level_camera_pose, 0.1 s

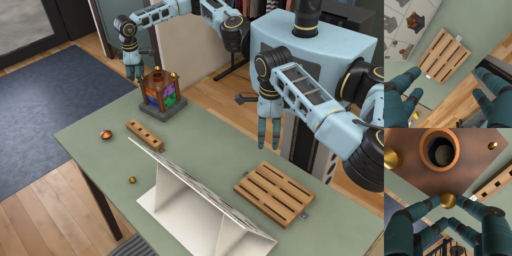R -292 730 1117, -2 100 0, -3 0 -100, 17, tips 19 -17 130, 19 17 131, -19 6 127, -19 -6 127. L 150 644 664, 0 100 0, 18 0 98, 79, tips 19 48 131, 19 -48 131, -19 -48 131, -19 48 131. Base. Camera 895, -6 67 74, 100 10 0
R427682529498600500497500400017t500500500i500500500m500500500r500500500 L538661416500600500518500598079t500500500i500500500m500500500r500500500 B500500500

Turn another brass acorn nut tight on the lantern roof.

R428682532499600501437500422003t500514494i500480491m500491495r500509495 L538661416500600500518500598080m500499500r500501500
